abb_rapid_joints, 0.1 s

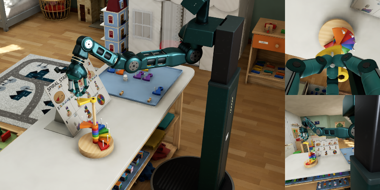R joints -51 86 44 18 -94 161, 446 509 329, -3 0 -100, -21 -98 0, 0, tips 0 -8 151, 7 4 151, -6 3 151. Torso joints 508. Base. Camera -529 1862 1327, 37 -77 -52, -90 -43 1
MoveAbsJ [-50.9,86.0,44.3,18.0,-93.7,160.8], vmax, fine, tool0;
g_MoveTo 0.0;
Set_thumb [0.0,-8.2,150.8];
Set_index [7.0,4.0,151.0];
Set_middle [-5.8,3.4,151.0];
Set_torso [507.7];
Set_base [0.0,0.0,0.0];

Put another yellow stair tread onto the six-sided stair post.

MoveAbsJ [-50.9,84.3,45.9,18.0,-93.7,160.8], vmax, fine, tool0;
Set_thumb [1.0,3.7,143.9];
Set_index [-4.1,-10.0,141.2];
Set_middle [0.3,-3.7,146.2];
